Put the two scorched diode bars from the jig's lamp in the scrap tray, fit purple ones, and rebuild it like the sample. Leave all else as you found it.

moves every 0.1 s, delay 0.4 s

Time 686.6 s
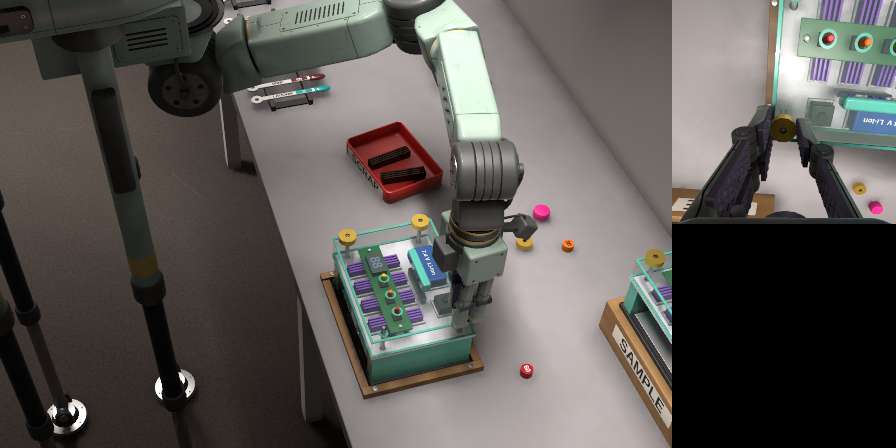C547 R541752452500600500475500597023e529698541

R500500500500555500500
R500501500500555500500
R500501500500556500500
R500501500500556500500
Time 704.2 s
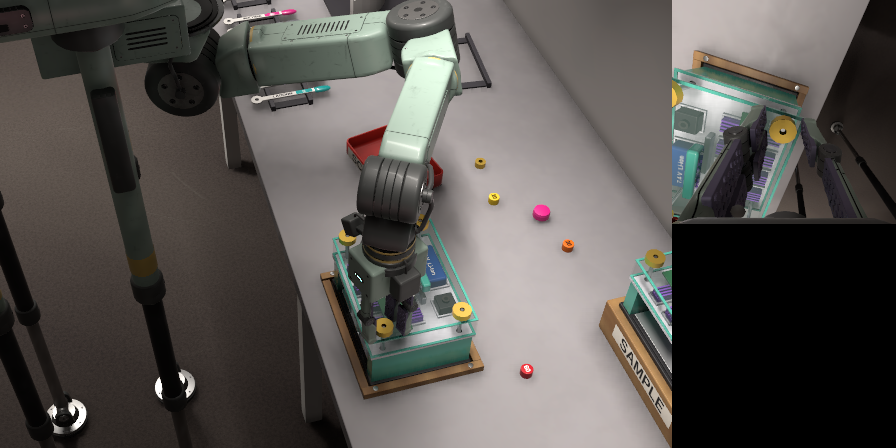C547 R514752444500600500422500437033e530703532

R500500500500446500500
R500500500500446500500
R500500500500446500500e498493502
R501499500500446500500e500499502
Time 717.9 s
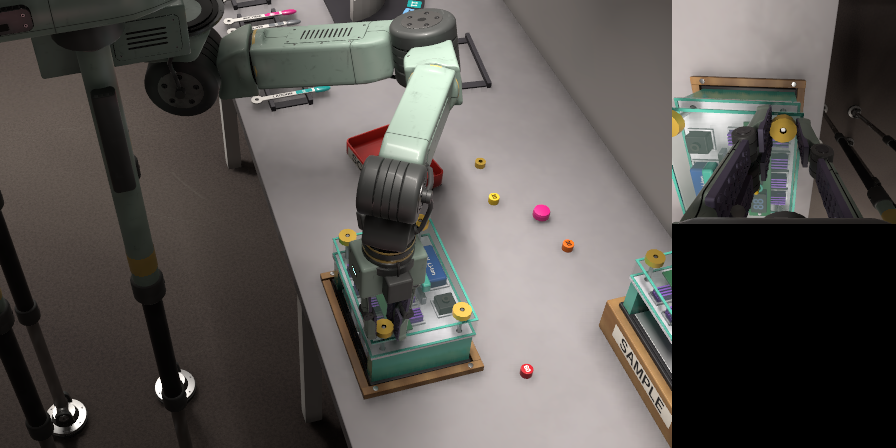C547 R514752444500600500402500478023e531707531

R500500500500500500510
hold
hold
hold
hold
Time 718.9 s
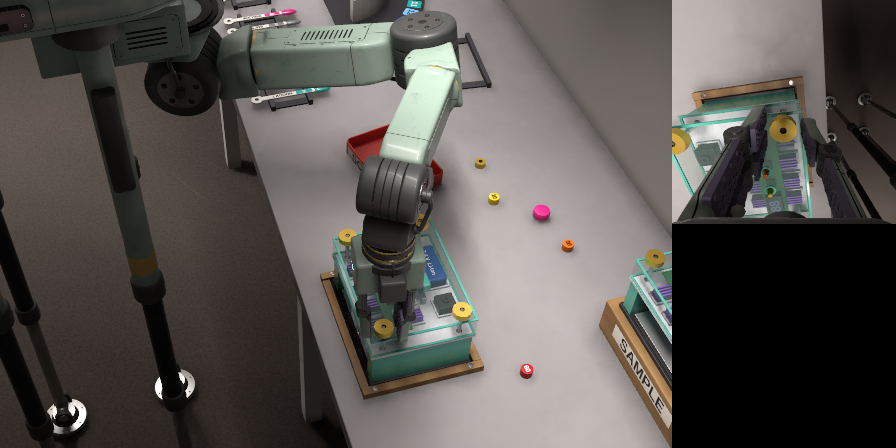C547 R514752444500600500401500488033e531708531

R501500499500446500500
R500500500500446500500
R500500500500446500500
R500500500499446500500
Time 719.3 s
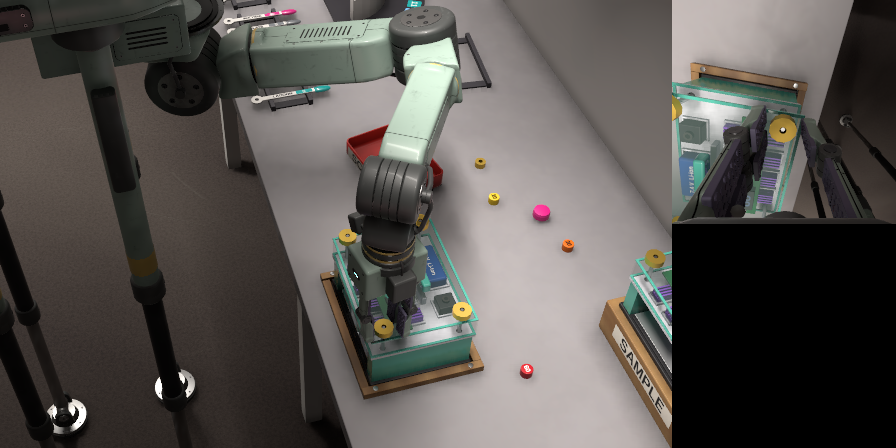C547 R514752444500600500414500448033e530706532

R501500500500446500500
R500500500500445500500
R500500500500446500500
R500500500500445500500e497491502
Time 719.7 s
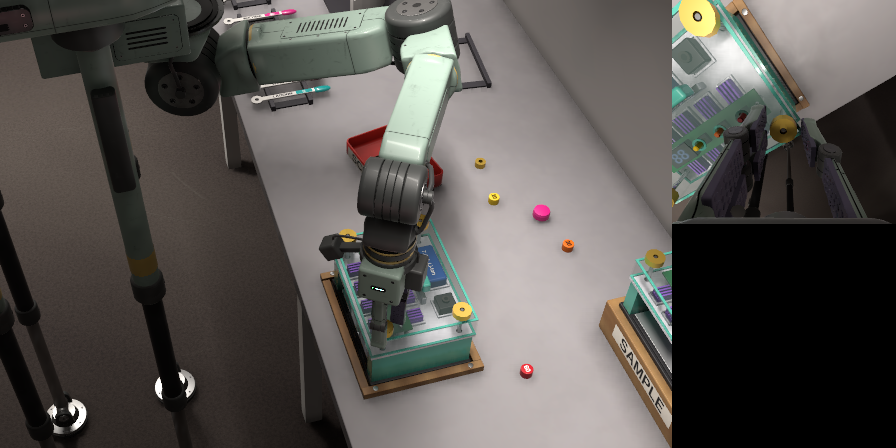C547 R514752444500600500478500403033e529701532

R500500501500446500500e500500501
R500500500500445500500
R500500500500445500500e499497501
R501499500500445500500e501502501
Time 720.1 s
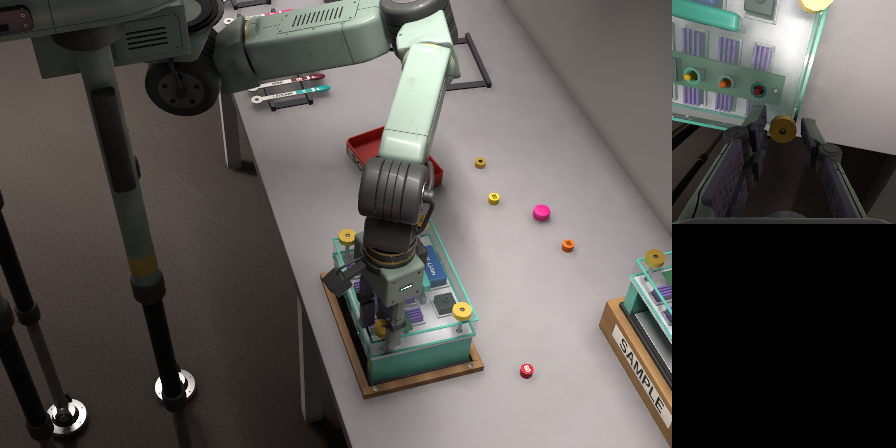C547 R514752444500600500555500416033e527695533

R500500501500445500500
R500500501500446500500e500501501
R500500500500446499500e501503500
R500500500500446500500
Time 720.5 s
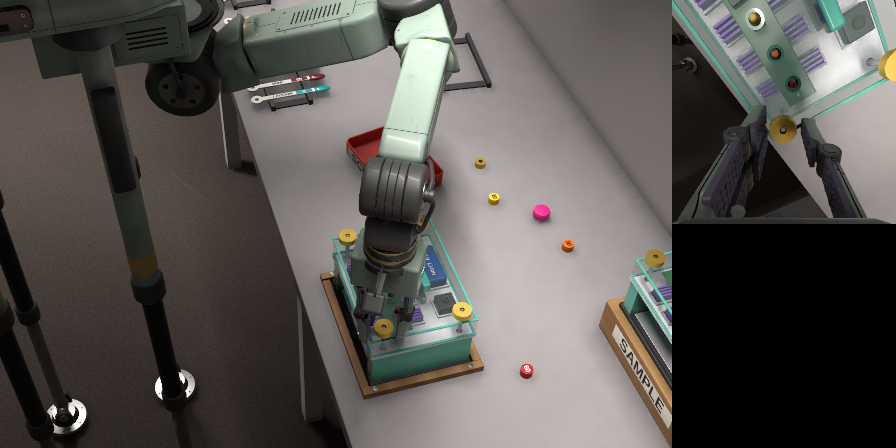C547 R514752444500600500598500481033e527694534

R500500500500446500500e500500500
R499500501500445500500e500501500
R500500500500446500500e500501500
R500500500500445500500e501502499
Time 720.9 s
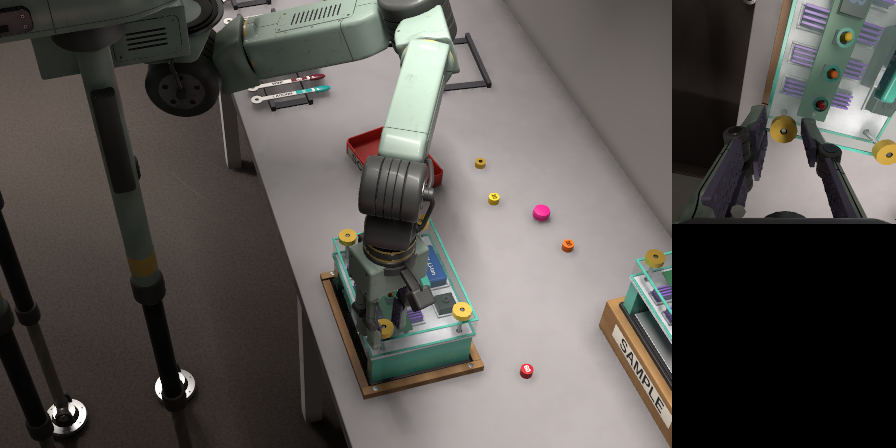C547 R514752444500600500581500558033e527695534

R499500500500445500500
R500500500500446500500e500501499
R500500500500458500500e502507499
R500500500500479500500
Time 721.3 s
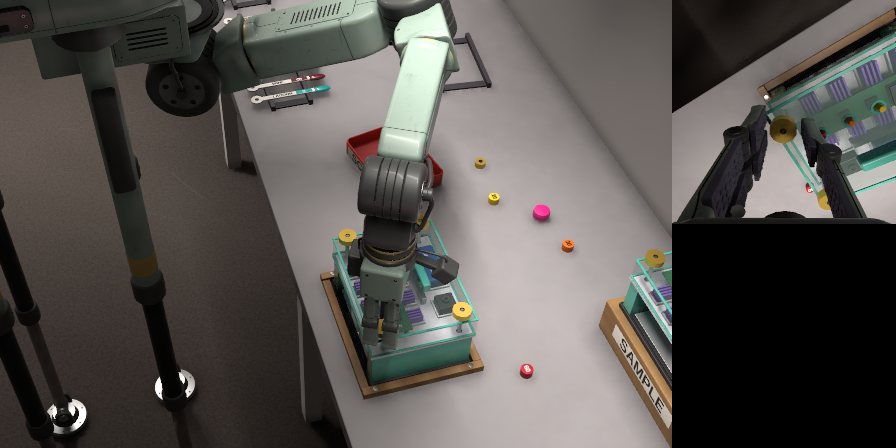C547 R514752444500600500515500599033e527694534

hold
hold
R500500500500500500484
hold
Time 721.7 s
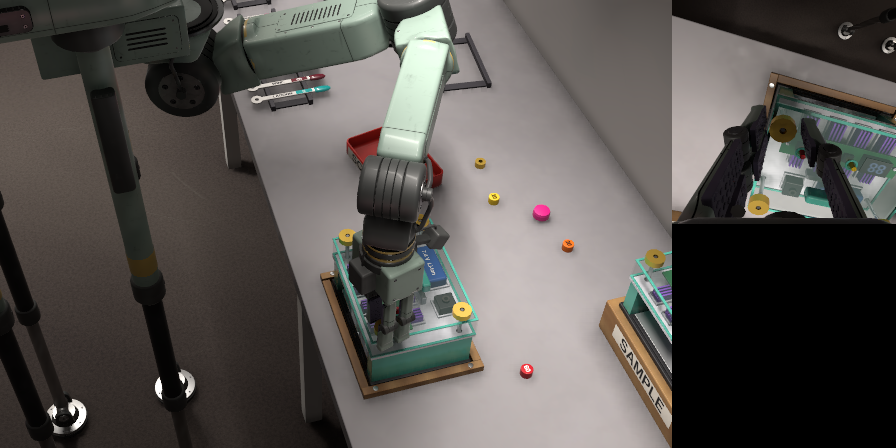C547 R514752444500600500444500583033e527695534

hold
hold
hold
hold
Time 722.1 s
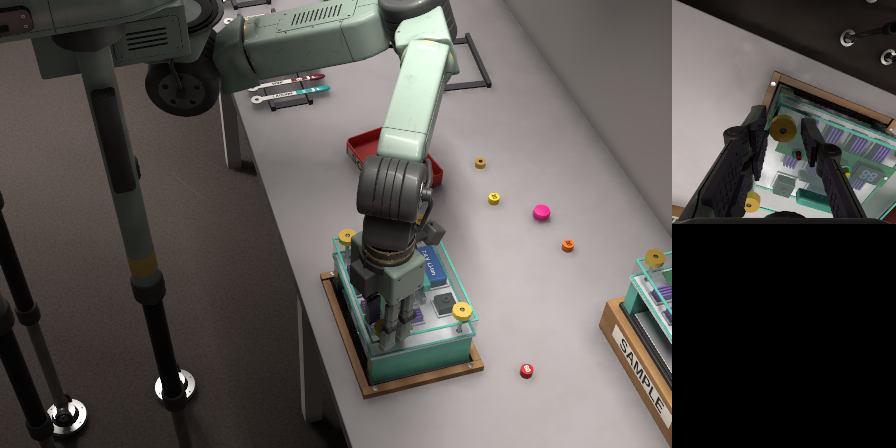C547 R514752444500600500440500580033e527695534

hold
R499500500500501500490
R499500500500512500500
R500500500500532500500
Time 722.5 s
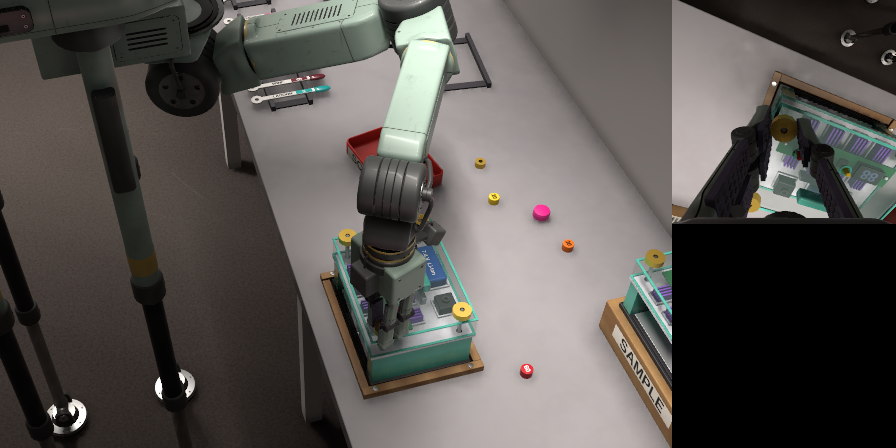C547 R514752444500600500440500580024e527695534

R500500501500547500500
R500500501500551500500
R500500501500552500500e504515497
R500500500500552500500
